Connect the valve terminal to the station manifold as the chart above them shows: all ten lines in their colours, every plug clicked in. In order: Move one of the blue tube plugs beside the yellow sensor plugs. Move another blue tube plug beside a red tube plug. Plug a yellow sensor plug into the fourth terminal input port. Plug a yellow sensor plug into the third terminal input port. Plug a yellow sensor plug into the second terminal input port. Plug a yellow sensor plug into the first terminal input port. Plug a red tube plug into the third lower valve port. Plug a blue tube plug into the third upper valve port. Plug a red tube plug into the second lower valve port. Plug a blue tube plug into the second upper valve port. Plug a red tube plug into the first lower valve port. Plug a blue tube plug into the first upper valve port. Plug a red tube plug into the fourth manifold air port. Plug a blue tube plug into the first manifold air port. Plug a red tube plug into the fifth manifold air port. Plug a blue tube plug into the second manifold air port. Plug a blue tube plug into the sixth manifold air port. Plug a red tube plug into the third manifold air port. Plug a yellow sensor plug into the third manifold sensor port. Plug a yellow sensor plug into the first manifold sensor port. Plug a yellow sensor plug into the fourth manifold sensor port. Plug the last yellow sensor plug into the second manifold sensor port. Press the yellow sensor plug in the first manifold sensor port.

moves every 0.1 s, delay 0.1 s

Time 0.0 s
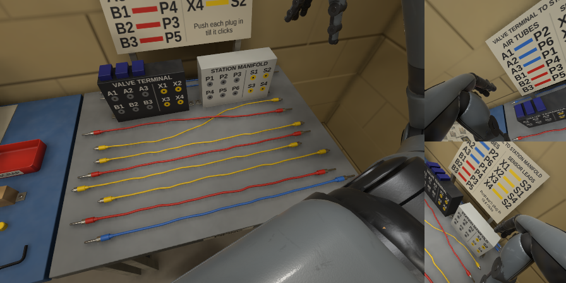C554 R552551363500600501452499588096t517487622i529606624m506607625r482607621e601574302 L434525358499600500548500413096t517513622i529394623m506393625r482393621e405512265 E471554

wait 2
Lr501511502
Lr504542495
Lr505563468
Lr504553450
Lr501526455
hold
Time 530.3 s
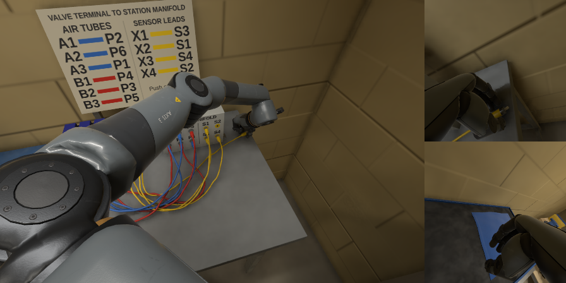C548 R632583225499600500583501444022t517527623i525566624m506566625r487540567e593530152 L534658406507600505559500419022t517473623i525433625m506435624r487460567e486564336 E535548

hold
L500504499m500497502
Lt500498500i500503500m500500502
Lt500496500i500505500m500502501
L501505499t500496500i500505500m500503501
L501506498t500496500i499505500m500504501
Lt500496500i499505500
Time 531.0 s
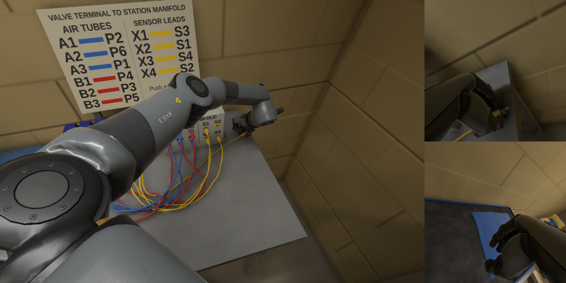C548 R632583225499600500583501444022t517527623i525566624m506566625r487540567e593530152 L534658406507600506559501419014t517469623i525439625m506438624r487460567e486564336 E535548

Lt500496500i499505500m500503501
Lt500501500i500502500m500504501
L502506497
Lt500494499i500504499m500501500
Lt501484495i499508497m500502498r500500498
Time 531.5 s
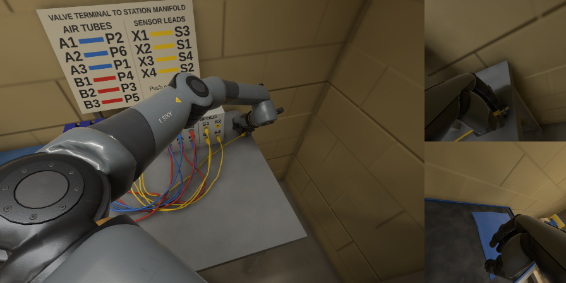C548 R632583225499600500583501444022t517527623i525566624m506566625r487540567e593530152 L534658406507600506559501419011t517469624i525442625m506441624r487460567e486564336 E535548

Lt502477492i499511496m500506497r500500497
Lt503477491i499512495m500508496
Lt503479492i499513495r500500497
Lr500500497
L501505498
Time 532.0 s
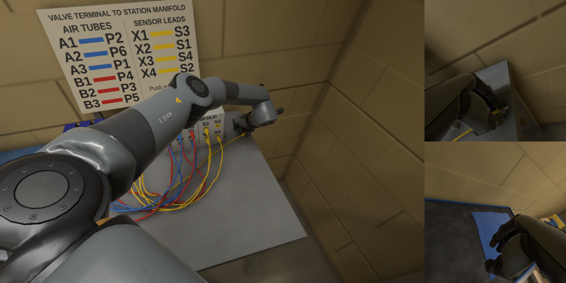C548 R632583225499600500583501444022t517527623i525566624m506566625r487540567e593530152 L534658406507600506559500419008t516465623i525442625m506440623r487460562e486564336 E535548

L501501498r500500497
L501496498
L500489500
L499483501r500499497
L499484500
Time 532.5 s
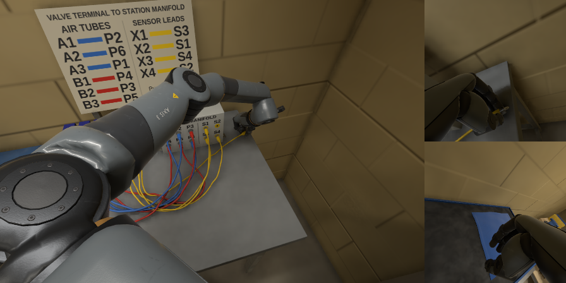C548 R632583225499600499583501444022t517527623i525566624m506566625r487540567e593529152 L534654405507600505559500419008t516465623i524442625m506440623r487460559e484560337 E535548

L500488500
L500494500
Lr500498499
hold
hold
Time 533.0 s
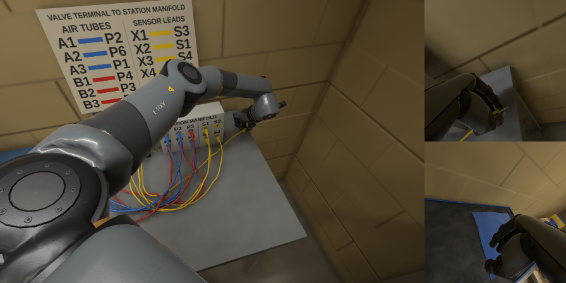C548 R632583225499600500583501444022t517527623i525566624m506566625r487540567e593529152 L534651405507600505559500419008t516465623i524442625m506440623r486457556e483558338 E535548

hold
L501498494500497500500
L502497488500494500500
L505495478500490501500
L506493469500487501500
L507491462500484501500
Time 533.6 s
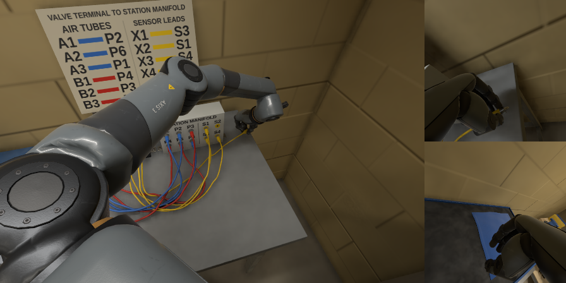C548 R632583225499600499583501444022t517527623i525566624m506566625r487540567e593529152 L536649398506600506567500426008t516465623i524442625m506440623r486457556e484556338 E535548

L506489460500482501500
L505489459500482501500
L503488460499482501500
L500486460499482500500
L498485461499482500500
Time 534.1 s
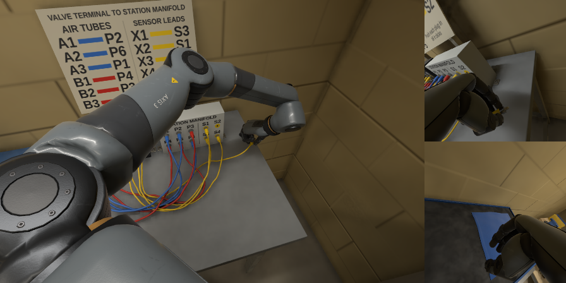C548 R632583225499600499583501444022t517527623i525566624m506566625r487540567e593529152 L538643378504600508587501451008t516465623i524442625m506440623r486457556e486551337 E535548

L495483462499482501500t504480493m500508497
L492483463499482501500
L486483466499482500500
L481483470499481500500
L474485480499481501500e481490505
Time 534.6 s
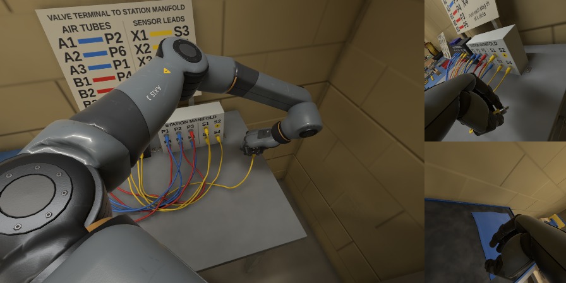C548 R632583225499600500583501444022t517527623i525566624m506566625r487540567e593529152 L533634358501600509598500483008t517466623i524442625m506441624r486457556e481547339 E535548

L469490490499482501500
L468496504499482500500
L468502515499482500500
L472505523499483500500
L478507525499484500500
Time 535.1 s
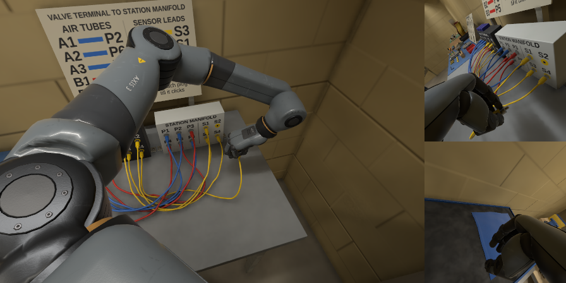C548 R632583225499600500583501444022t517527623i525566624m506566625r487540567e593530152 L517631359498600508599500516008t517466623i524442625m506441624r486457556e469545342 E535548

L486506521499488500500
L491505514500493501500
L496502507501497501500
hold
hold
